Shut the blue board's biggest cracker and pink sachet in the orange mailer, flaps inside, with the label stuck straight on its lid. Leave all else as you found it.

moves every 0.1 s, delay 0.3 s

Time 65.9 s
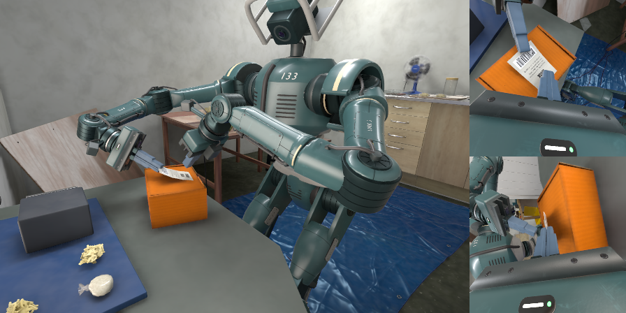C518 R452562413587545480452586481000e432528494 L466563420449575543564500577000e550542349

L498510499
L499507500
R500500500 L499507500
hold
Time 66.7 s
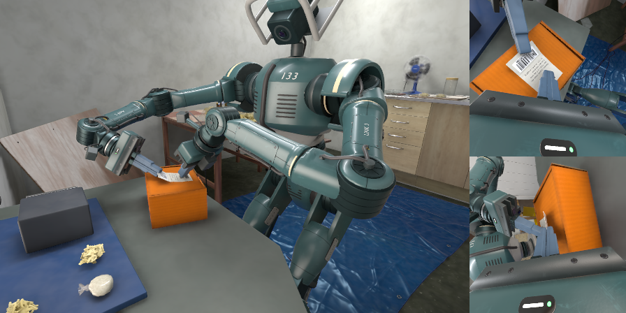C518 R452563413587545480452585481000e432529493 L464568420448574543564500577000e551544350

R500500500500499500509
hold
hold
R498500500501500500510
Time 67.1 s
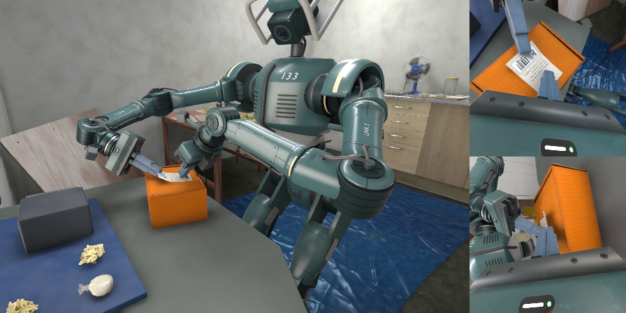C518 R452563413587545480452585481008e432529493 L464568420448574543564500577000e551544350

R497498500
R493496500500501500500
R487494500
R484488502
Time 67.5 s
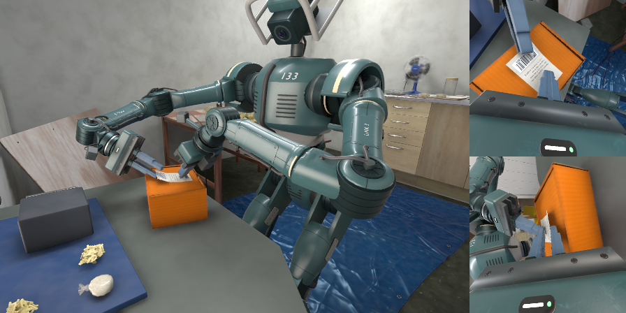C518 R452562413587545481452586481018e432528493 L464568419448574543564501577000e551544350

R483484504
R482480506500500500540
R484476508500500500540
R486473510500500500540 L499503500
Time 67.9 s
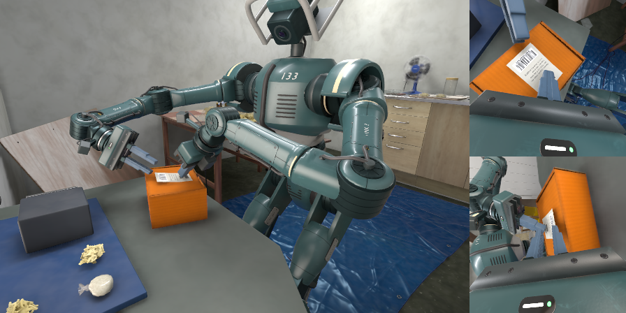C518 R446558414587545480452586481018e432526492 L464568419448574543564501577000e551544350

R488473511500500500532 L499497500
R490477510 L494492498
R493484508 L486491495
R496490504 L483496494
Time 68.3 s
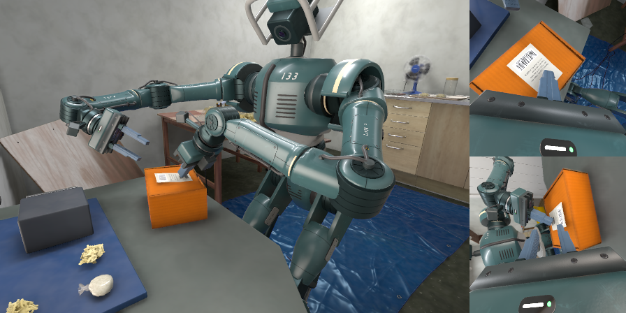C518 R440547418587545480452585481046e431521494 L464567419449574543564500577000e550544350

L486503494
R500499500 L491507496
L496509498
L499508500
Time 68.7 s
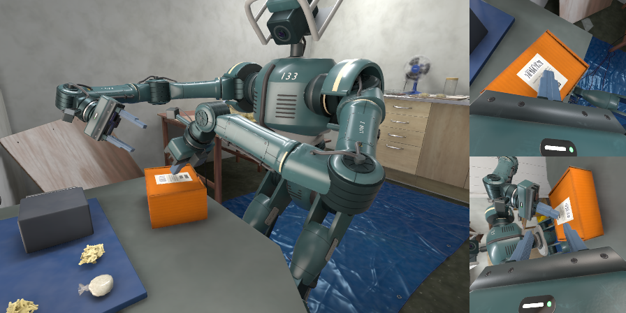C518 R438542420587545480451585481060e431519495 L458566417449575543564500577000e546543351

L500505500
L500503500
L500497500
L495493498
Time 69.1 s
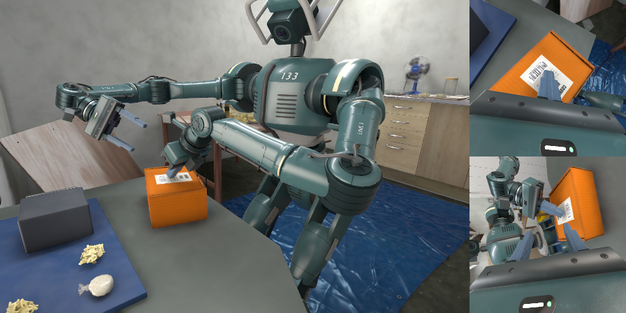C518 R438542420587545480451585481060e431519495 L457567417448574543564500577000e546544352

L487491495
L483497494
L485503494
L491507496
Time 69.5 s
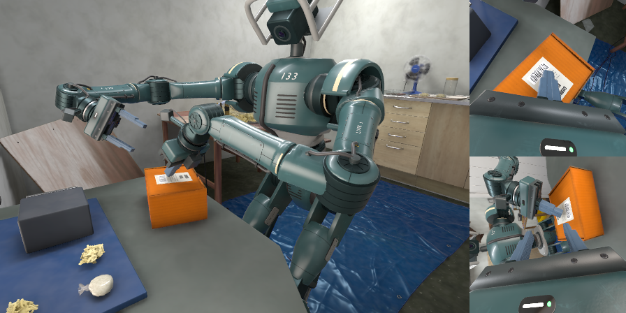C518 R438542420587545480452585481060e431519495 L454565416449575543564500577000e544542352

L497509499
L499508500
hold
L500505499
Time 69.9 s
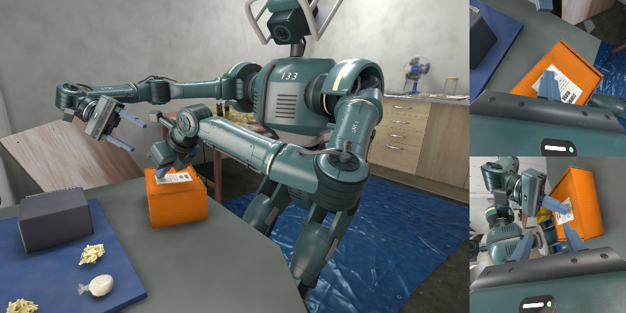C518 R438542420587545480452585481060e431519495 L450567414449574543564500577000e542543353

L500502500
L501495499
L502487498
L505478496500500500540
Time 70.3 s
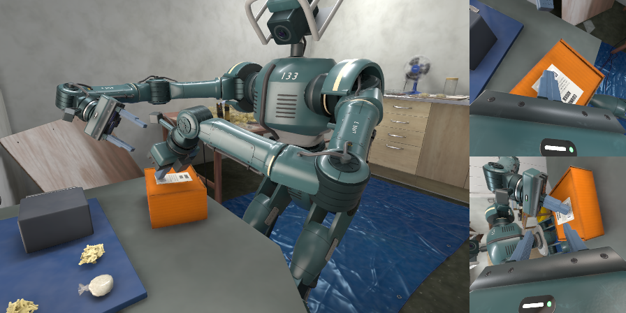C518 R438542420587545480452585481060e431519495 L450567414448574543564500577000e542543353

L510473493500500500540
L514471489500500500540
L515471487500500500540
L514476489500500500540
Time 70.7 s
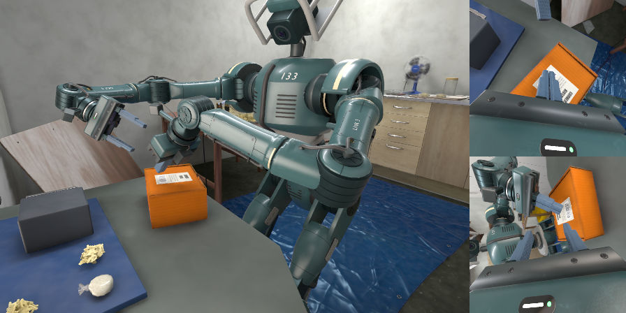C518 R438542420587545480452586481060e431519495 L452559412449575543564500577009e543539351

L510483492500500500533
L506491496e505492496
L502496499
hold
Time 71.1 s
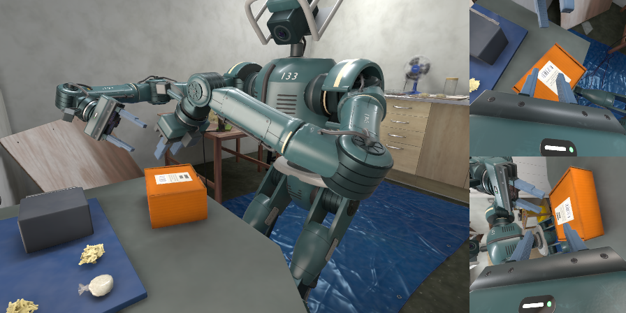C518 R438542420587545480452585481060e431519495 L458549408448574542563500577045e547534348

hold
hold
hold
hold
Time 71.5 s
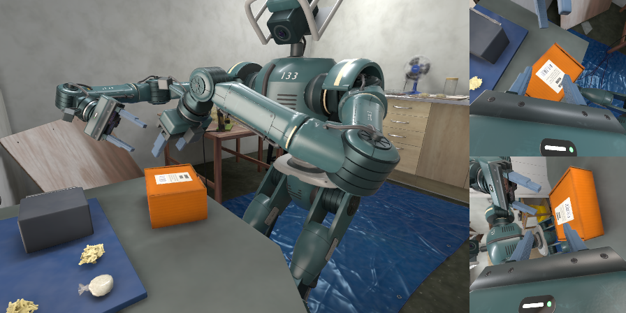C518 R438542420587545480452585481060e431519495 L459548407449575542564500577060e548533347

hold
hold
hold
hold
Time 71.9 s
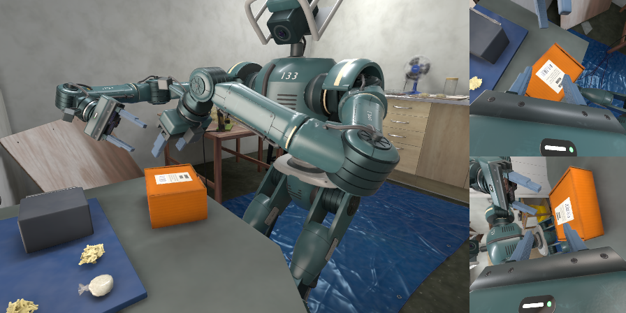C518 R438542420587545480452585481060e431519495 L459548407449575542564500577060e548533347

hold
hold
hold
hold
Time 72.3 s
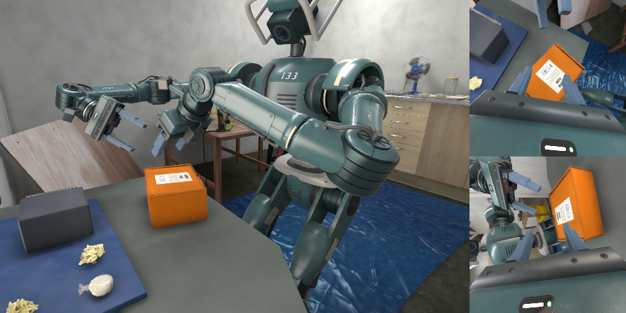C518 R438542420587545480452585481060e431519495 L459548407449575542564500577060e548533347

done
